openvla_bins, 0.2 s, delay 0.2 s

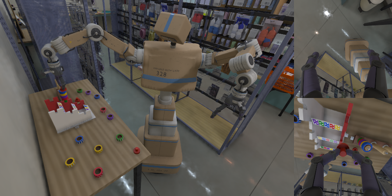R -552 -73 963, -4 80 60, -75 -42 50, 11, tips 0 -14 145, 0 14 146. L 426 102 792, -4 80 60, -100 -7 2, 126, tips 0 75 146, 0 -74 147. Base. Camera 772, 5 -80 -60

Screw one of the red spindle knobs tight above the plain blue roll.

129 129 126 128 128 128 0 128 128 128 128 128 128 129 130 127 129 128 128 255 128 128 128 128 128 128 128 128 128
